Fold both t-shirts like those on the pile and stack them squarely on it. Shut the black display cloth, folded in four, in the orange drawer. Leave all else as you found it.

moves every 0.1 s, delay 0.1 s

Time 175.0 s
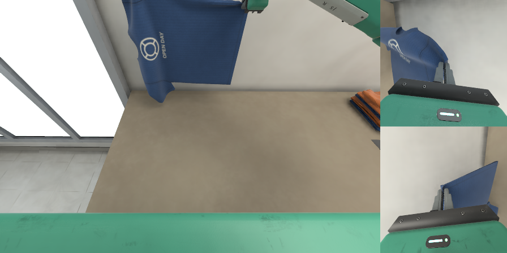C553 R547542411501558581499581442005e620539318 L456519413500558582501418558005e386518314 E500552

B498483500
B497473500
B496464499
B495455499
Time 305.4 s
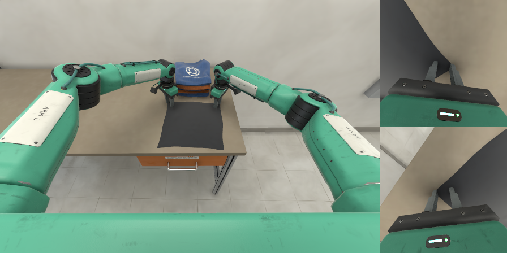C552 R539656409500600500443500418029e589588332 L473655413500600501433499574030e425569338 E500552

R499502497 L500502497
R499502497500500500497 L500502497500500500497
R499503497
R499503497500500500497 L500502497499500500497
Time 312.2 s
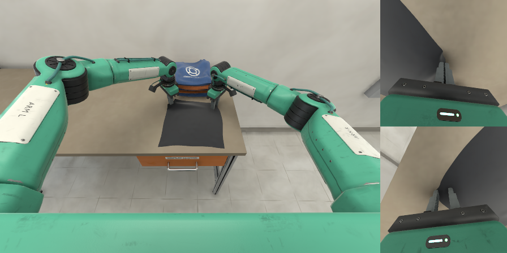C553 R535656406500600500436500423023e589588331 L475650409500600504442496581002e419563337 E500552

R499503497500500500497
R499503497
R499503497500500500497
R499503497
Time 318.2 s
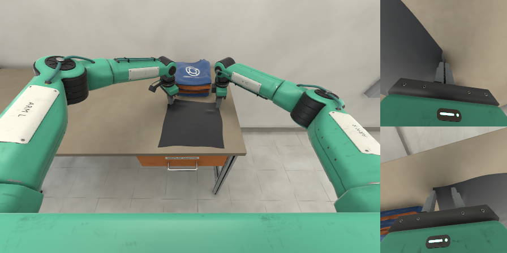C553 R539652407500600500495500400040e592584331 L475650408500600504442496581002e419563337 E500552

R498504500501500500500
R498505500
R498505500501500500500
hold
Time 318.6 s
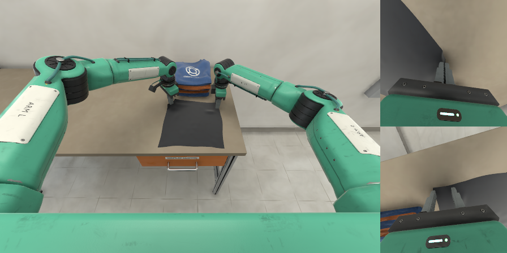C553 R539654407500600500495500400040e591585331 L475650408500600504442496581002e419563337 E500552

hold
R500499499
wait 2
R500501499
R500503499
R500505499
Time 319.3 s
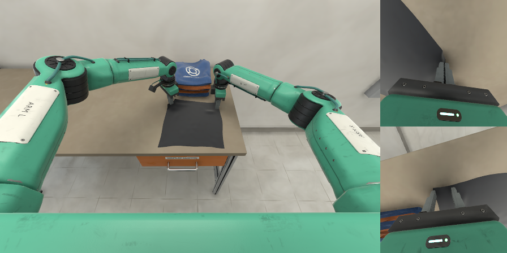C553 R539655408500600501495501400040e591586331 L475650408500600504442496581002e419563337 E500552

R500505499
R500504499
hold
hold
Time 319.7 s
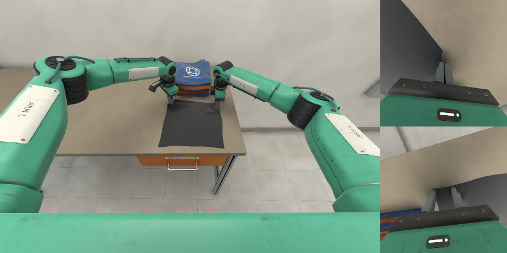C553 R539656408500600501495501400040e590586331 L475649409500600505442496581002e419563337 E500552

R500503499
hold
R500502499501500500497
R500502498
hold
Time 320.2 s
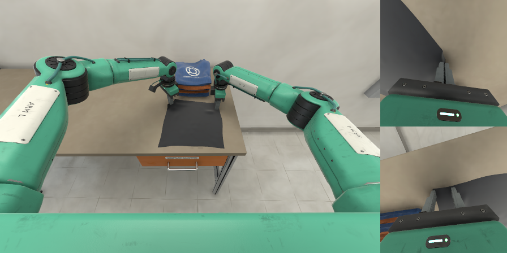C553 R539656408500600500495500400040e590586331 L475650409500600504442496581002e419563337 E500552

hold
R500502498500500500497
hold
R500502498501500500497
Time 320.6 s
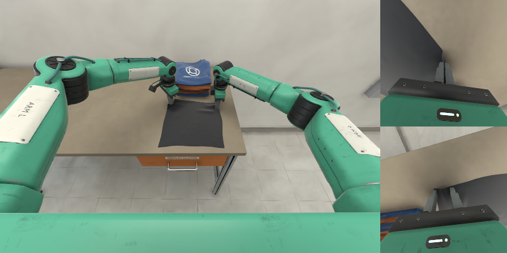C553 R539656408500600500495500400034e590586331 L475650409500600504442496581002e419563337 E500552

hold
R501502498500501500497
R500502497
R500502497500500500497
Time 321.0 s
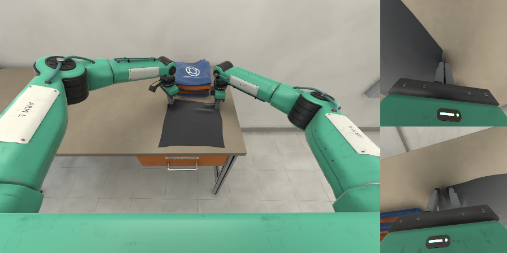C553 R539656407500600500495500400027e591586331 L475649409500600504442496581002e419563337 E500552

hold
hold
hold
R501502498501500500497
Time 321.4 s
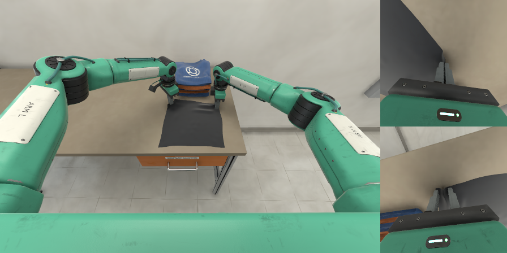C553 R538656407500600500495500400024e591586331 L475650409500600504442496581002e419563337 E500552

R501503497
R500502497500500500497
hold
R500502498500500500497
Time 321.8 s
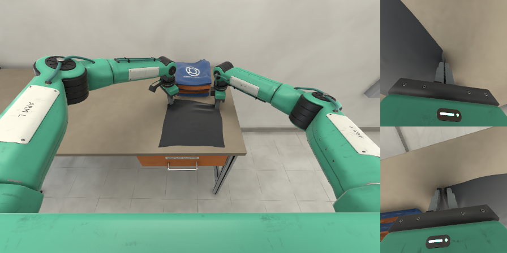C553 R538656406500600501495501400018e592586331 L475649409500600504442496581002e419563337 E500552

hold
R500503497500500500497
R500502497
R500502497500500500494
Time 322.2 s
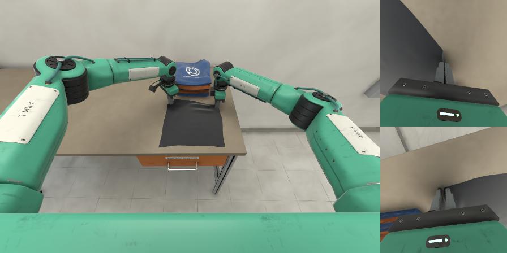C553 R538656406500600500495500400012e592586331 L475649409500600504442496581002e419563337 E500552

R500502496501500500494
R500502496
hold
hold
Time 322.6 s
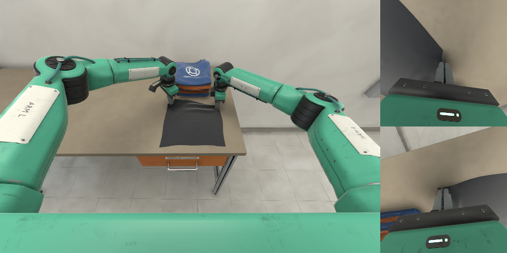C553 R538656405500600501495501400003e593586330 L475650409500600504442496581002e419563337 E500552

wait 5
R500500497 L499498499500501500500
R501496497 L499496499501501500500
R501491497502500500500 L499494498501502500500
R500486497503500500495 L499492497502503500500
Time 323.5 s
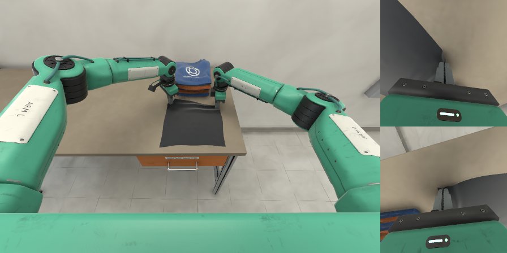C553 R539655404500600501495501400003e594586330 L475649408500600505443496582002e419563337 E500552

R500483496503500500500 L499490497502504500500
R500480495504500500500 L499488496502505499500
R500478494504500500500 L499487494502506499500
R500478492505500500500 L498485493503507500500
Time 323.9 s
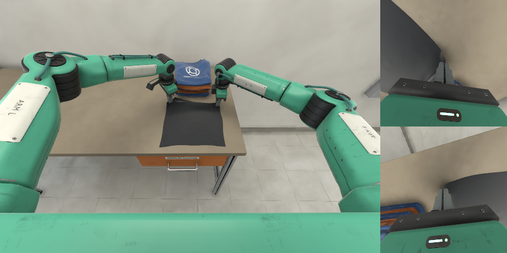C553 R539648403500600507495507400002e598584329 L474645407501600508448494585002e416560336 E500552

R499479490505500500500 L498483491504508500500
R500482488505500500500 L499481488505510500500
R500483487505500500500 L499481485505511500500e484484494
R499484485505500500500 L498481483505511500500
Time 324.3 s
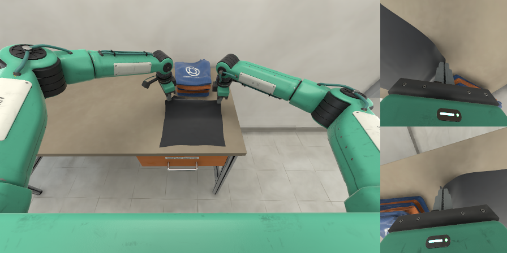C553 R539640399501599514495514401002e604580327 L474638404502599514459488591002e409555335 E500552

R499485484505500500500 L499483482504511500500
R499487483505500500500 L499485482504511500500
R499488482505500500500 L498486481505510499500
R499489481505500499500 L498487479505510499500
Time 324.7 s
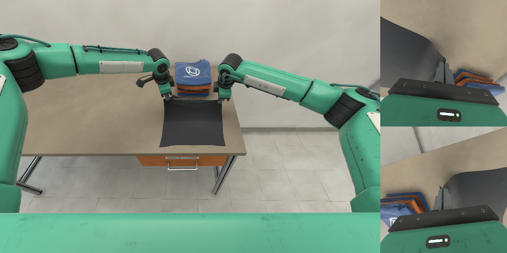C553 R538634393500598522495522403002e611578325 L473631397505598520474482595002e401549331 E500552

R499490480504501499500 L498489478505511500500
R499492480504501500500 L498491477505511500500e484492491
R499494479505500500500 L498494477505511500500e485492491
R499496479505500500500 L498495477504511500500
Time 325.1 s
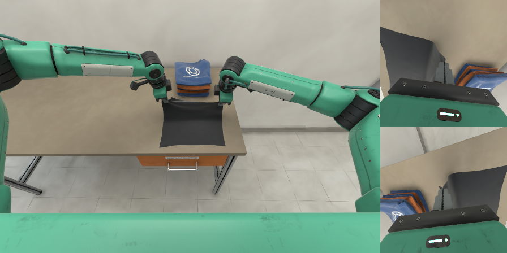C553 R538631385501596528494528404002e616577322 L473627388509596527488474596002e393545327 E500552

R499497480505500500500 L498497478504510500500
R499498482504500500500 L498497481504508500500
R500498486503500499500 L499498484503507500500
R500499488502500499500 L499498487502506500500
